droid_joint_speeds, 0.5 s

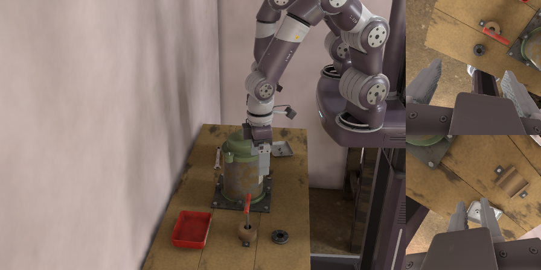R joints -5 24 41 110 -4 6 -39, 344 -167 932, 0 -1 -100, 73 -68 0, 22. L joints 25 8 27 113 0 32 -13, 345 320 1073, -1 0 -100, 21 -98 0, 94. Torso joints 817. Base. Camera 355 1351 1728, 12 -87 -48, -99 -11 -5

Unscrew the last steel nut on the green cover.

[-0.40, -0.01, -0.32, -0.32, 0.02, 0.63, 1.60, 0.76, 0.00, 0.00, 0.00, 0.00, 0.00, 0.00, 0.00, 0.00, -0.001, 0.000, 0.000, 0.000]
